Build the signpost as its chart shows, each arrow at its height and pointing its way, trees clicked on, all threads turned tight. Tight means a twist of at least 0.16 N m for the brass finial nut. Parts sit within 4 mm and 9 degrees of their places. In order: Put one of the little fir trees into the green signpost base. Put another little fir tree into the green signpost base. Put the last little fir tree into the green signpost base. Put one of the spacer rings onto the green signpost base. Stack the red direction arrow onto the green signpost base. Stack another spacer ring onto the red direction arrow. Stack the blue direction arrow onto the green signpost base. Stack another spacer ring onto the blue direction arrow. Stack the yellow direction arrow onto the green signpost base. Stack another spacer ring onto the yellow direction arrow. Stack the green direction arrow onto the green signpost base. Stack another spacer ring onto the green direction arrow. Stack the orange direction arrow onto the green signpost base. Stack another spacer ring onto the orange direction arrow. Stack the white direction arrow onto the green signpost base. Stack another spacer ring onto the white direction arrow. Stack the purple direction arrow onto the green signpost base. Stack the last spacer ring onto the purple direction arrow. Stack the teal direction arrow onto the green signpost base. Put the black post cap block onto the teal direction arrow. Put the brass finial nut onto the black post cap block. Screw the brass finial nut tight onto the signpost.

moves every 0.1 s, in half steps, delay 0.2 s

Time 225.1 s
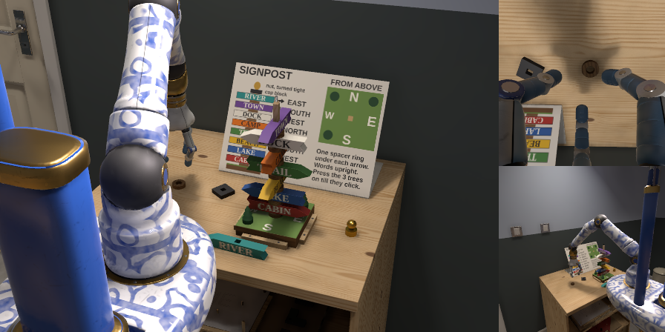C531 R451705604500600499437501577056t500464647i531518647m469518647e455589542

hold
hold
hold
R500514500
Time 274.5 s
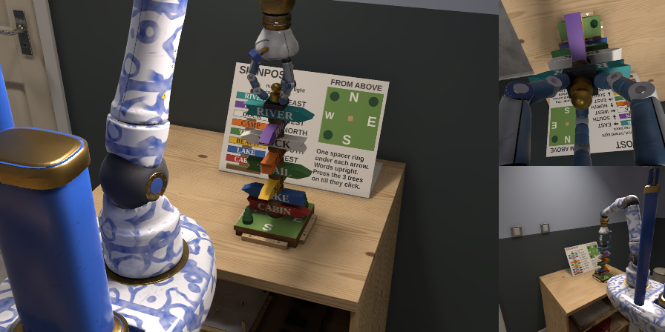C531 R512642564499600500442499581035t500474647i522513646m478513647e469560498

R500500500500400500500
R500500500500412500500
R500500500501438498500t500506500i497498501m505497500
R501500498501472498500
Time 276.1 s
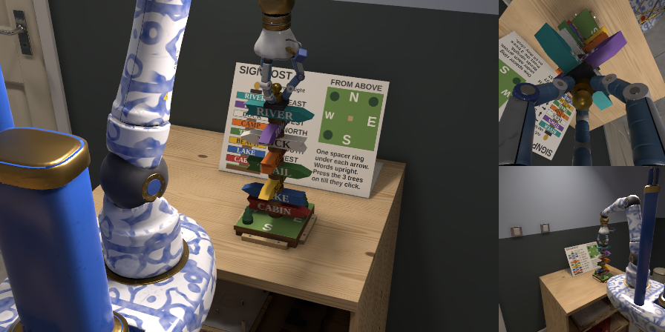C531 R512642564499600501400499502022t500482646i517510646m484510646e470560496

R500500500499606502500t500512495i485492492m514490492
R500500500500608500500t500513494i483491491m515489491
R500500500500610500500t500514493m516488490
R500500500500608500500
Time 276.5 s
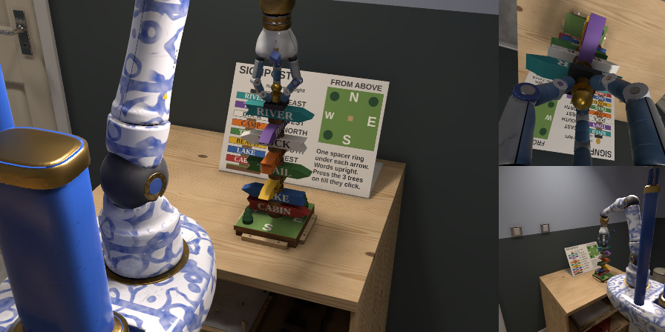C531 R512642564499600500423499564021t500482646i517509646m485510646e469560497

R500500500500608500500
R500500500500608500500
R500500500500608500500
R499500502500608500500
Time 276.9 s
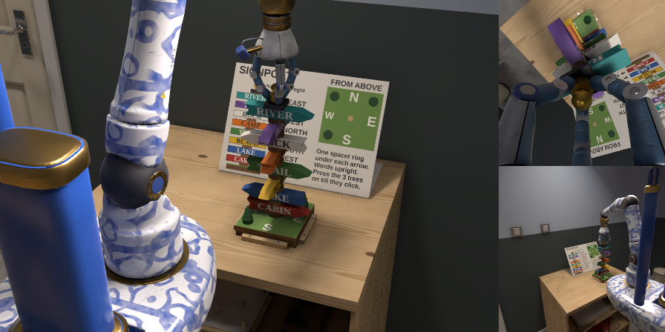C531 R512643564499600500496500600021t500482646i517509646m485510646e468560498

R500500500500608500500
R500498500500608500500
R500498500500608500500
R500500500500608500500
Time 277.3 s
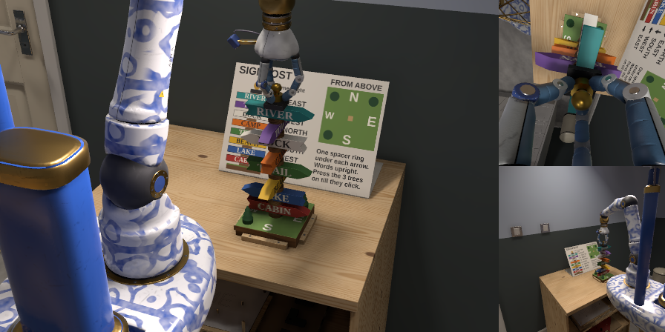C531 R512643564499600500571501570021t500482646i516509646m484510646e467560499

R500500500500610500500
R499498502501610498500
R499498502501608498500
R500500500500608500500
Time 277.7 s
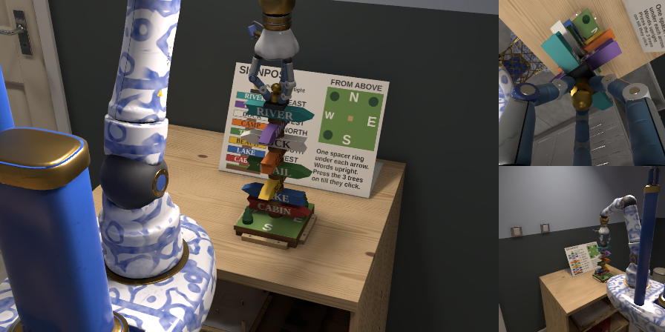C531 R512643564498600500600502495021t500482646i516509646m484510646e466560501

R500500500500610500500
R500498500500608500500
R500498500500608500500m516487490
R502500501500608500500
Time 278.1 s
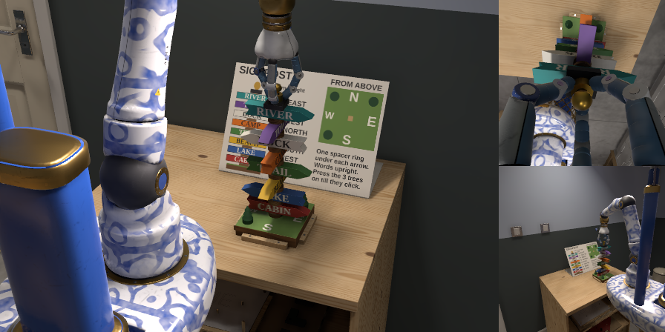C531 R512643564499600500564501423021t500482646i516510646m484510646e464560501

R500500500500600500500
R500498500500588500500
R500498500498562499500
R500500500498528499500
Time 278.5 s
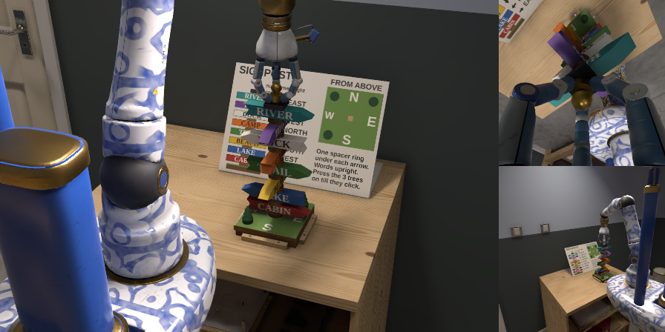C531 R512643564498600500489500401021t500482646i516510646m484509646e463560502

hold
hold
Rt500511495i488493493m512490493
Rt500504498i496497498m504497498
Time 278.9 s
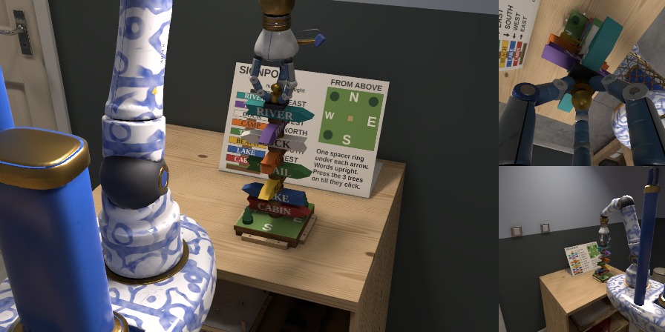C531 R512643564499600500462500408021t500482646i516510646m484509646e462560503

Rt500499500i501500500m499500500
Rt500499500i501501500m499501500
Rt500498500i501501500m499501500
Rt500498500i502501500m498501500
Rt500496500i503502500m497502500
Rm497501500
Rt500497500i502501500m497501500
hold
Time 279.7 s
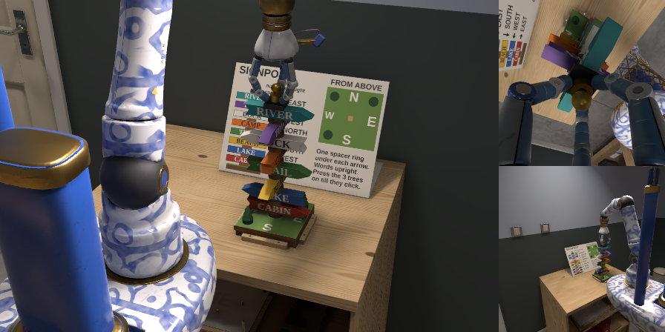C531 R512643564499600500462500408030t500477646i520512646m480512646e462560503

Rt500499500i501500500
hold
Rt500499500
hold
R500498500500496500500
R500498500500468500500
R500500500500436500500
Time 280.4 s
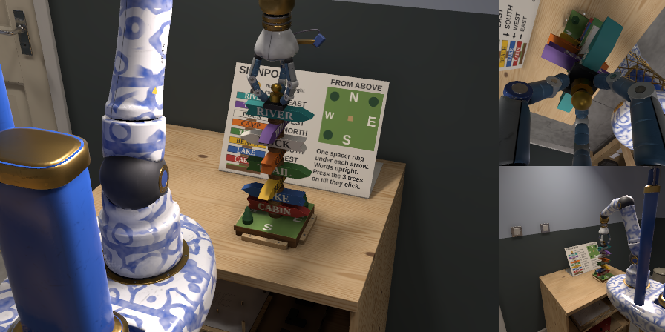C531 R512643564499600500462499407035t500474646i522513646m478512646e462560503

R500500500500414500500
R500498500502400501500
R502498501502394501500
R500500500500392500500
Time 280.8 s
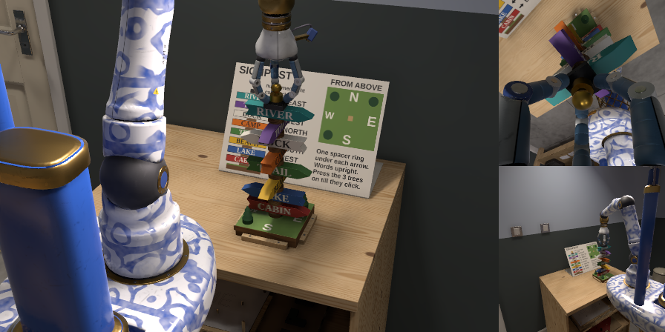C531 R512643564499600500514500401035t500474646i522512646m478512646e463560502

R500500500500390500500
R500498500500390500500
R501498498500394500500
R500500500500392500500
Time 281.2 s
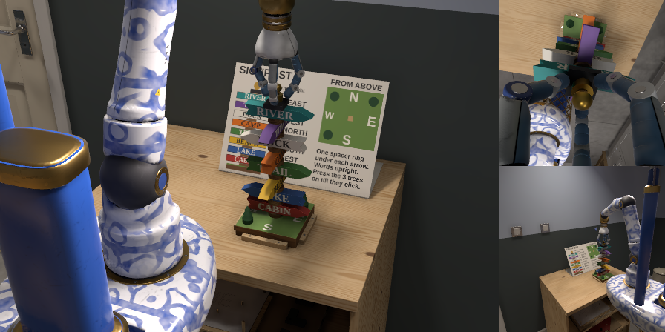C531 R512642564499600500582501443035t500474646i522512646m478512646e464560501

R500500500500392500500
R500500500500392500500
R500500500500390500500
R500498500500392500500
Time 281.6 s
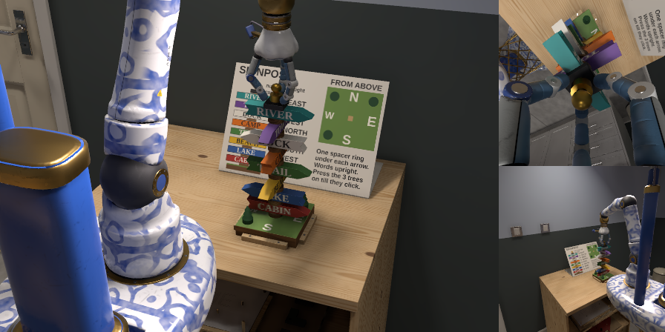C531 R512642564499600500598501522035t500474646i522512646m478512646e466560500

R500498500500392500500
R500500500499392502500
R500500500499392502500
R502500501500392500500
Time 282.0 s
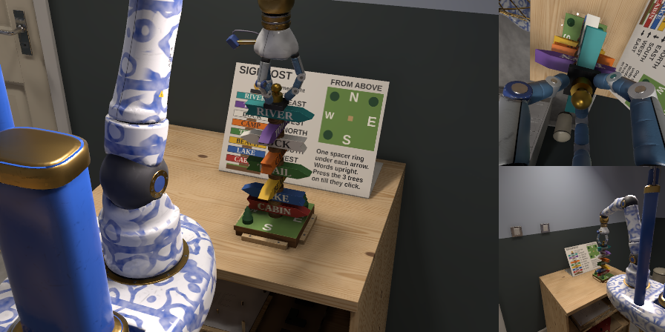C531 R512642564499600500550500587035t500474646i522512646m478512646e467559499

R500500500500392500500
R500500500500392500500
R500500500500392500500
R500500500500392500500
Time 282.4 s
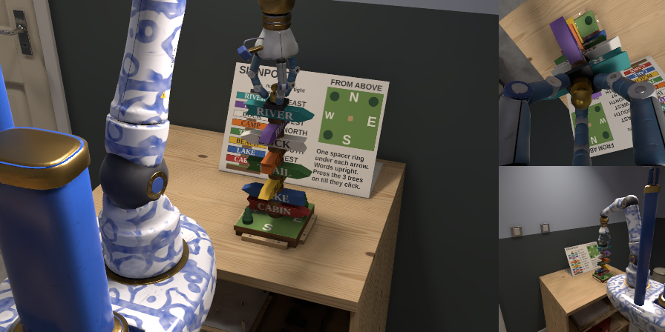C531 R512642564499600500470500595035t500474646i522512646m478512646e468560498

R500498500500392500500
R501498498500396500500
R500500500500404500500
R500500500500424500500t500502500i499499500m502499500
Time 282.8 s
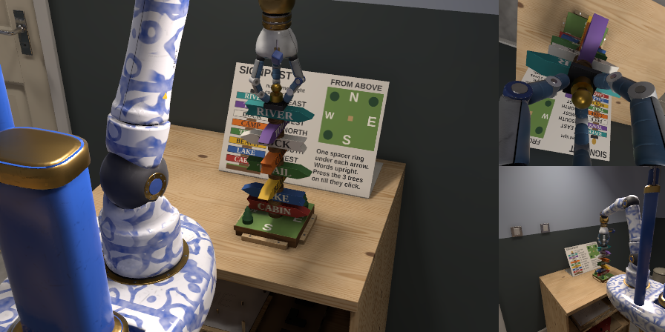C531 R512642564499600500409499542035t500474646i522512646m478512646e470560497

R500500500500454500500t500504500i497498500m504498500
hold
Rt500504500i497498500m504498500
Rt500504500i497498500m504498500
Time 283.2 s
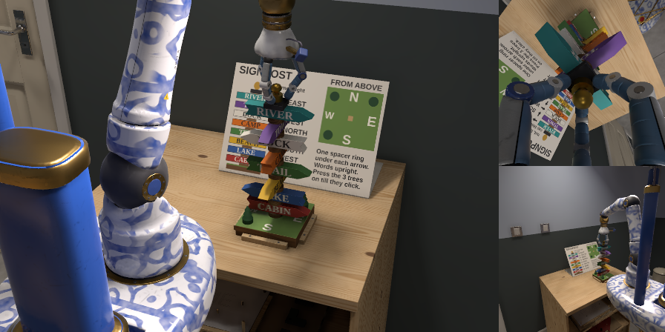C531 R512642564499600500400499497030t500477646i520511646m480511646e471560497

Rt500502500i499500500m501500500
Rt500504498i493497497m507496497
Rt500510495i487493493m514492492
Rt500514493i482490490m518489489
Rt500513494m517490490
R501500498500506500500
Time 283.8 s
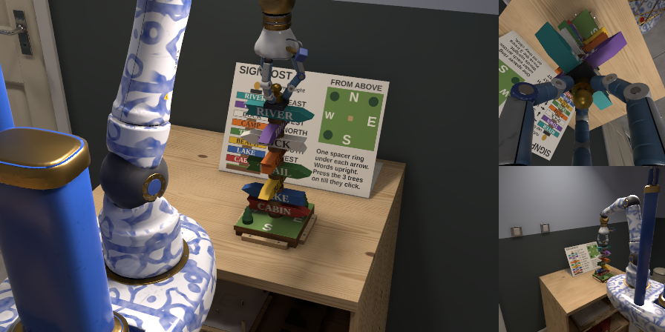C531 R512642564499600500400499497022t500481646i517510646m484509646e471560497

R501500498500532500500m516491491
R500500500500562500500
R500500500500586500500i484490491
R500500500500604500500
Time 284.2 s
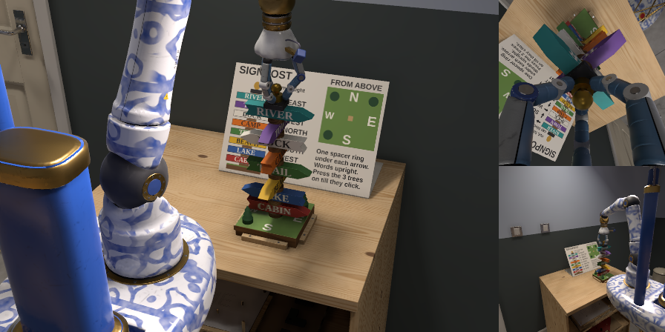C531 R512643564499600500400499508021t500481645i517510645m484509645e470560497

R498500499500608500500
R498500499500608500500
R500500500500608500500
R500500500500610500500
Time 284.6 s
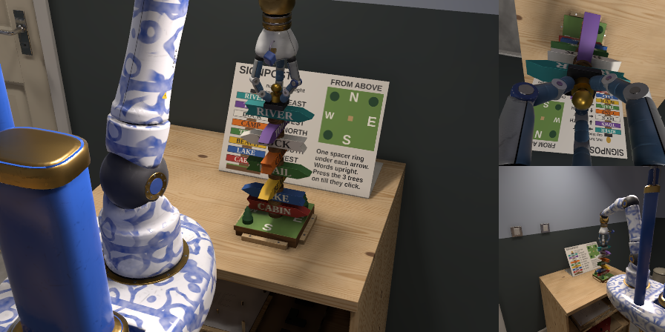C531 R512643564499600500431499573021t500481645i517509645m485509645e469560498

R500500500500608500500
R499500502500608500500
R499500502500610500500
R499500502500608500500
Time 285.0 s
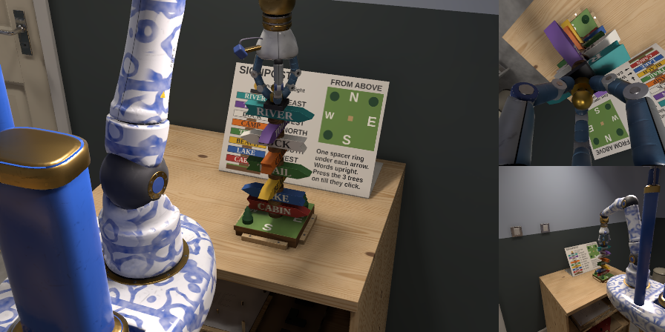C531 R512643564499600500506500600021t500481645i517509645m485509645e468560499

R499500502500610500500
R499500502500610500500
R500500500500608500500
R500500500500608500500
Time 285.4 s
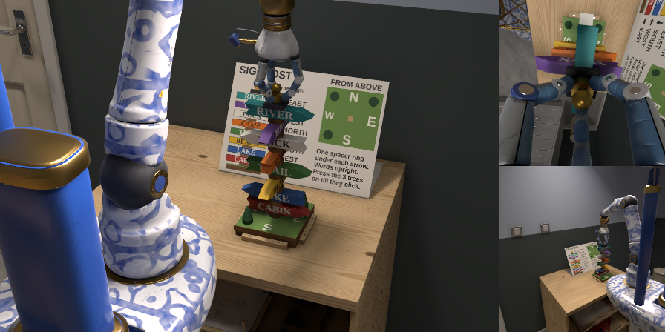C531 R512643564499600500578501562021t500481645i517509645m485508645e467560500

R499500502500608500500
R499500502501608498500
R502500501501606498500
R502500501500608500500
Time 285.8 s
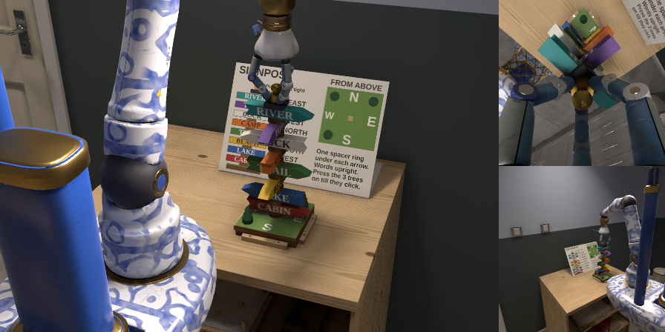C531 R512643564498600500599502484021t500481645i517509645m485508645e465560501

R502500501500610500500
R502500501500610500500
R500500500500608500500
R502500501500606500500
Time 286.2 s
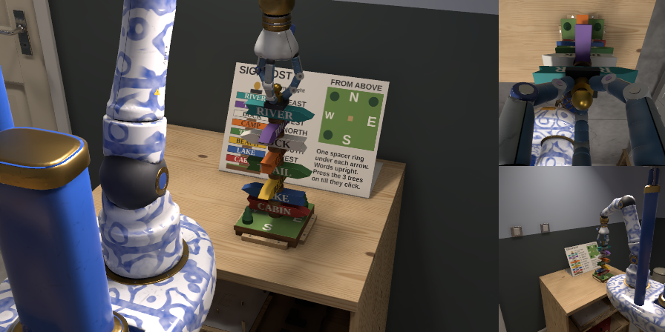C531 R512643564499600500555501417021t500481645i517509645m484508645e464560502

R502500501500594500500
R500500500500576500500
R501500498500546500500m517492491
R503498499
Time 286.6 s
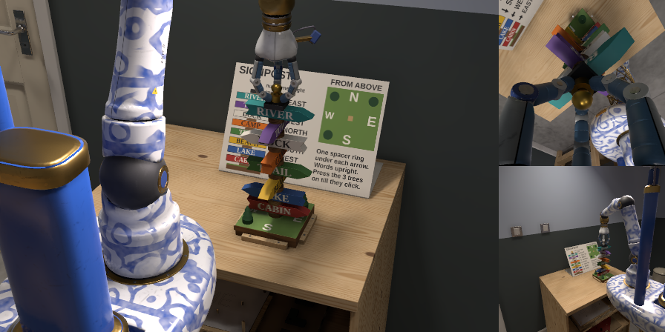C531 R512643564499600501481500402021t500481645i517509645m485509645e462560503

hold
hold
R500500500t500509496i488493494m513494494
Rt500503499i496497498m504498498
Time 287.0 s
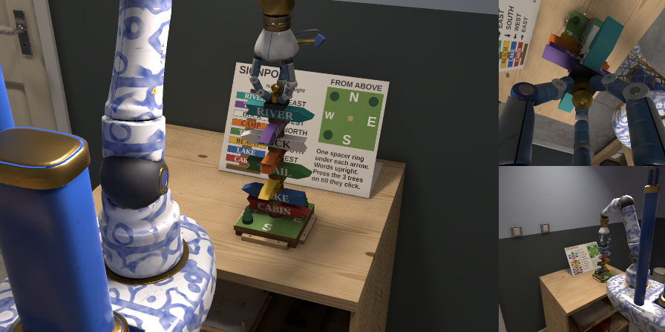C531 R512643564499600501461500408021t500481645i517509645m485509645e462560503

Rt500499500i501500500m499500500
Rt500499500i501500500m499501500
Rt500498500i501501500m499501500
Rt500498500i502501500m499501500
Rt500497500i502501500m498501500
Rt500499500
hold
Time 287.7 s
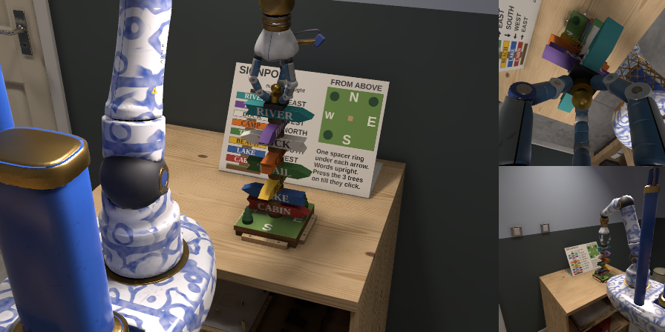C531 R512643564499600501461500408027t500478646i519511646m482510646e462560503

Rt500499500i501501500m498502500
Rt500498500i502501500m497502500
Rt500498501i502501501
Rt500498501
Ri501501501
R500498500500496500500
R500498500500468500500
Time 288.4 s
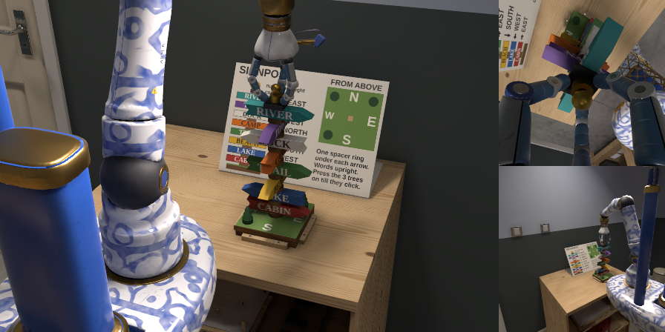C531 R512643564499600501461500408035t500475647i522512646m478513646e462560503

R500500500500436500500
R500500500500412500500
R500498500500400500500
R500498500500392500500
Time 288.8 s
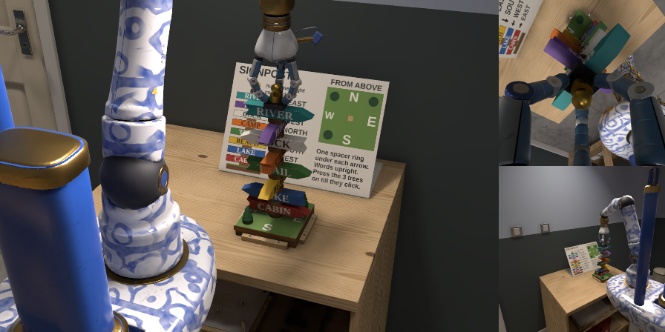C531 R512643564499600501486500401035t500474647i522513647m478513646e462560503

R500500500500392500500
R500500500500392500500
R500498500500392500500
R500498500500392500500
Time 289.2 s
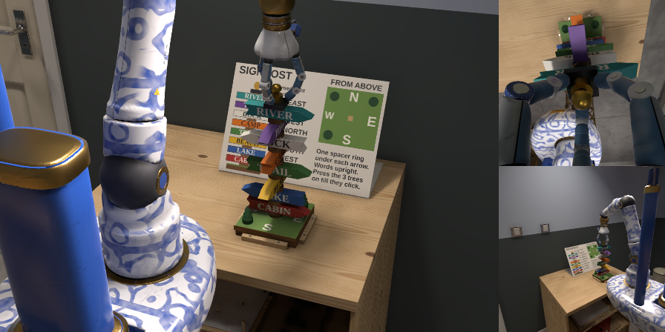C531 R512643564499600500561501420035t500474647i522513647m478513646e464560502

R501500498500392500500
R500500500500392500500
R500498500500392500500
R500498500500392500500
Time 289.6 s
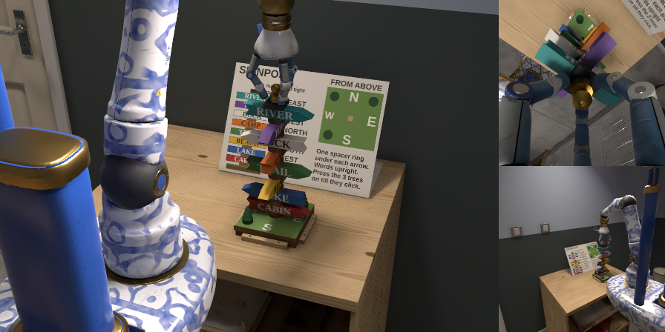C531 R512643564499600500600501491035t500474647i522513647m478513646e465560500

R500500500500392500500
R500500500500392500500
R500500500499392502500
R500500500499390502500
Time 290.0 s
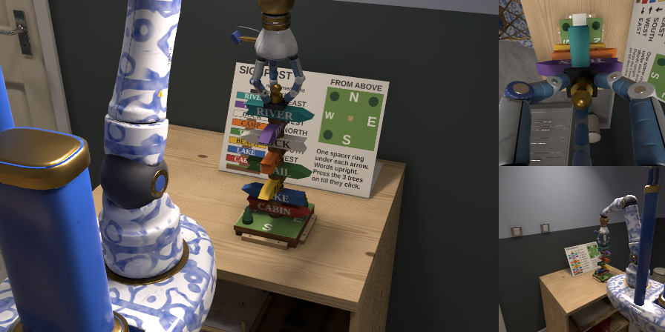C531 R512642564499600500574500567035t500474647i522513647m478513646e466560499

R502500501500394500500
R500500500500392500500
R500500500500390500500
R500500500500392500500
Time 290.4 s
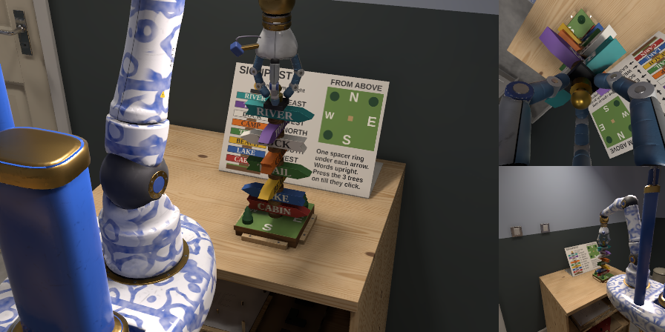C531 R512642564499600500501500600035t500474647i522513647m478513646e468560499

R500500500500392500500
R501500498500392500500
R500498500500394500500
R500498500500408500500
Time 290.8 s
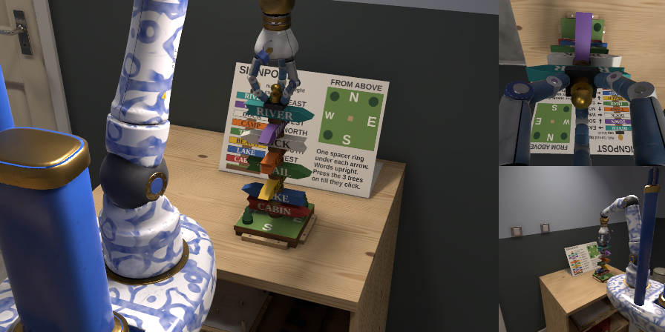C531 R512643564499600500427499568035t500474647i522513647m478513646e469560498

R500500500500426500500t500503500i497498500m502499501
R500500500500454500500t500505500i495497500m503498501
Rt500505500m504498500
Rt500505500i495497500m505497500
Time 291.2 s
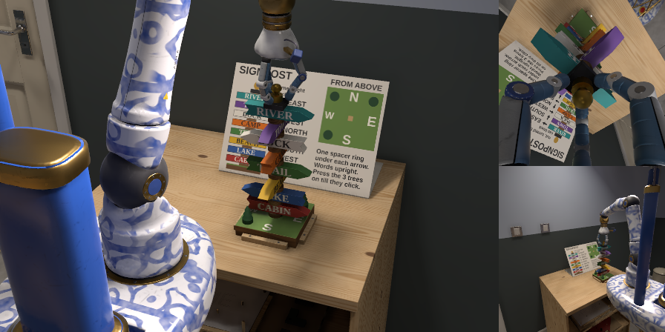C531 R512642564499600500400499504035t500475647i522513647m478513646e470560497

Rt500502499i497498498m503498498
Rt500505497i491495495m508495496
R500500500t500509495i487492492m512493493
hold
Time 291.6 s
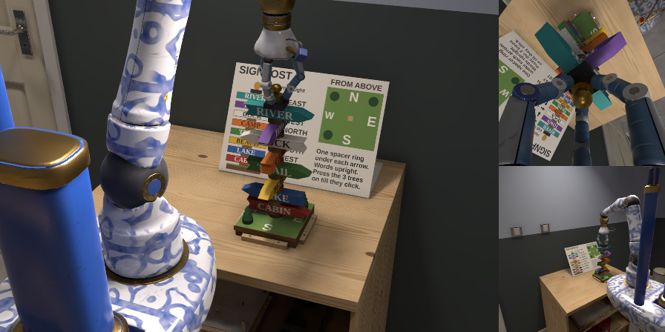C531 R512642564499600500400499497025t500480647i518510647m482510647e470560497

Ri488493494m510494495
hold
R500500500500506500500
R500500500500532500500
R500500500500562500500
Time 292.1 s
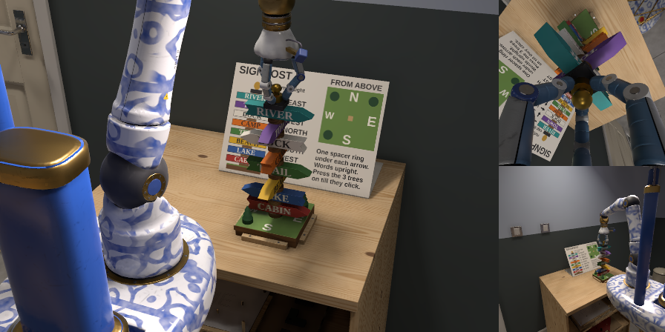C531 R512643564499600500400499498022t500481645i517510646m484509645e470560497

R500500500500586500500i487492494m510493495
R500500500500604500500
R500500500500608500500t500510496i485492493m512492494
R500500500500608500500t500512494i484491491m514491492
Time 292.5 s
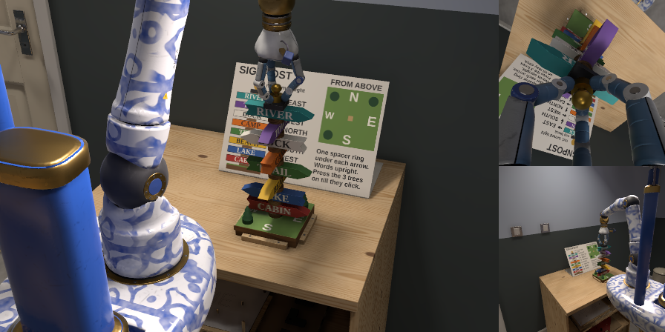C531 R512643564499600500408499539022t500481645i517509646m484510645e470560497

R500500500500608500500t500513494i483491491
R500500500500608500500m514491492
R500498500500610500500
R500498500500610500500
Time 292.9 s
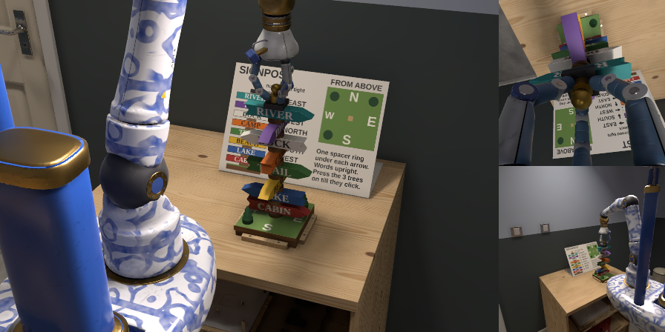C531 R512643564499600500466500594021t500481645i517509646m484509645e468560498

R500500500500608500500
R500500500500608500500
R500498500500608500500
R500498500500610500500
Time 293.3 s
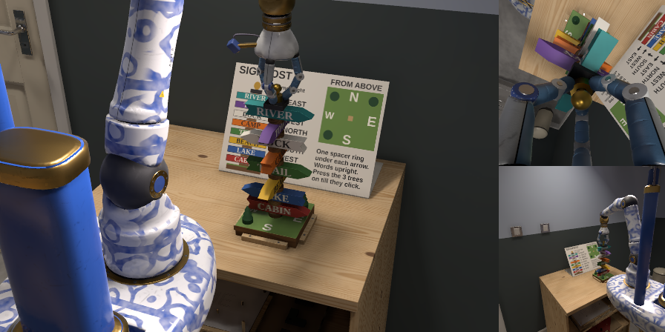C531 R512643564499600500547501588021t500481645i516509646m484509645e467560499

R500500500500610500500
R500500500500608500500
R500498500500608500500
R500498500500608500500
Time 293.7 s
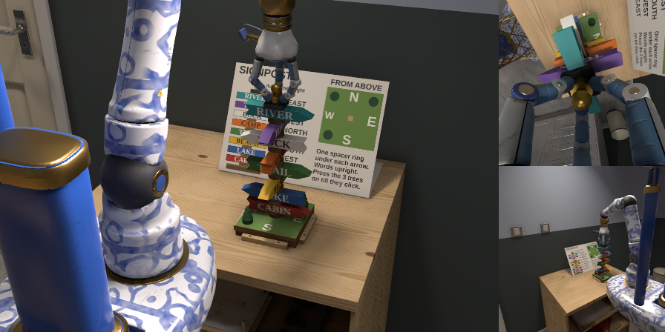C531 R512643564499600500597501525021t500481645i516509646m484509645e466560500

R499500502500606500500i484490491m514490492
R499498502500606500500
R500498500500608500500
R500500500500610500500
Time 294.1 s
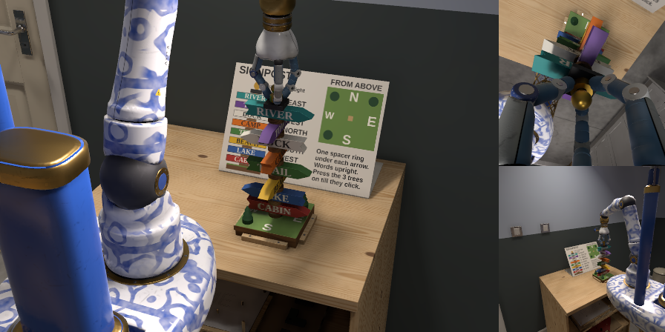C531 R512643564498600500584501445021t500481645i516509646m484509645e464560501

R500500500498610499500
R500498500498606499500
R501498503500594500500e500500500
R500500500500576500500
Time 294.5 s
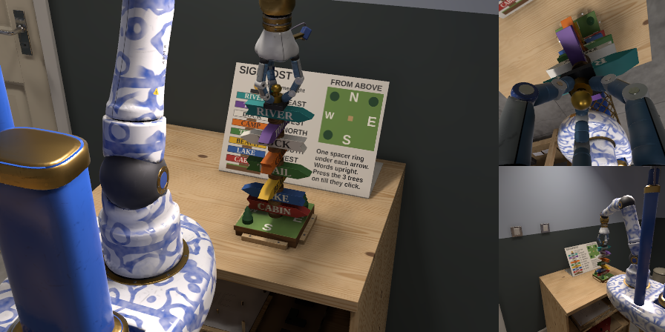C531 R512643564499600500517500401021t500481645i516509646m484509645e463560502

R500500500500546500500
hold
R502498501500502500500t500510496i487490493m511491494
Rt500512494i485489491m513490492
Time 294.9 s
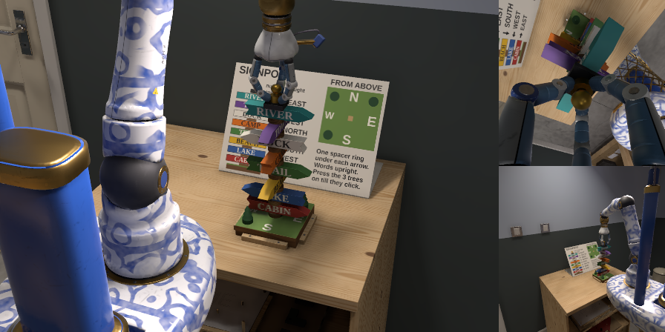C531 R512643564499600500462500408021t500481645i516509646m484509645e462560502

Rt500510495i488491493m511492494
Rt500504498i496497498m504497498
Rt500499500i500501500m500501500
Rt500499500i501501500m499501500
Rt500498500i501501500m499500500
Rt500498500i502501500m498500500
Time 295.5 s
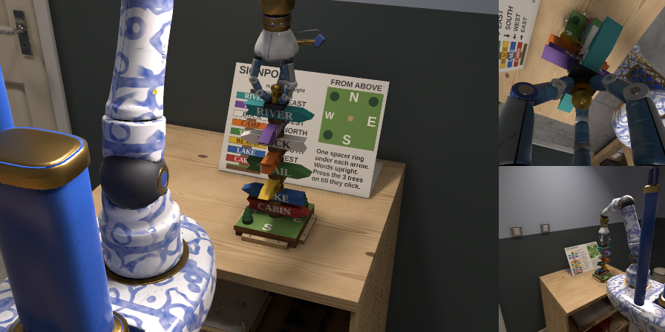C531 R512643564499600500461500408025t500480646i518511646m482511646e462560503

Rt500497500i502501500m498501500
Rt500498500m498501499
hold
Rt500498500i502501500m498501500
Rt500498501i502501500m498501501
Rt500498501i502501500
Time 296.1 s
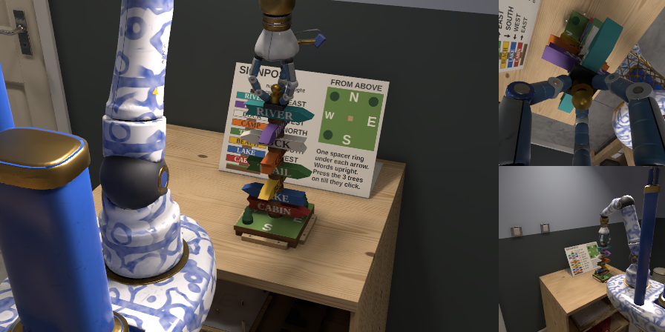C531 R512643564499600500461500408031t500477646i520512646m480512645e462560503

hold
Rt500499500
R500500500500496500500
R500500500500470500500
R500500500500442500500
R500498500500420500500
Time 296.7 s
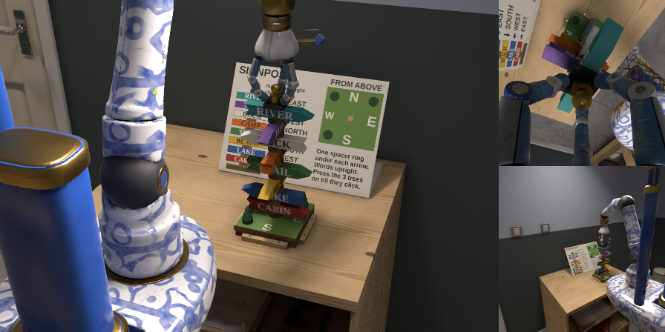C531 R512643564499600500465500406035t500474646i522513646m478513646e462560503

R500498500500406500500
R500500500500402500500
R500500500500400500500
R500498500500402500500
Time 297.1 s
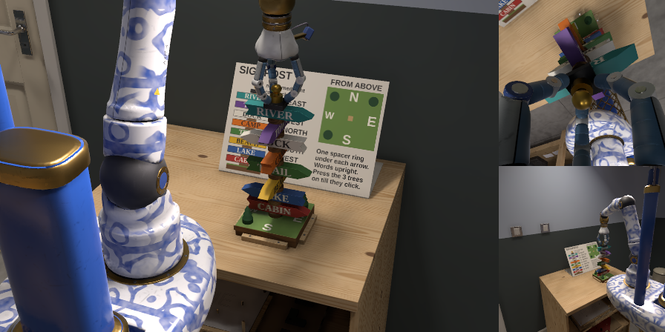C531 R512643564499600500527500404035t500474646i522513646m478513646e464560502

R500498500500402500500
R501500498500400500500
R501500498502400501500
R500498500502400501500
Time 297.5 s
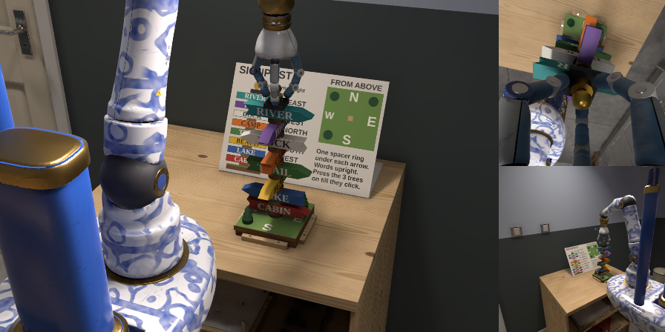C531 R512643564499600500586501449035t500474646i522513646m478513646e465560501

R500498500500400500500
R500500500500400500500
R500500500500404500500
R500500500500414500500
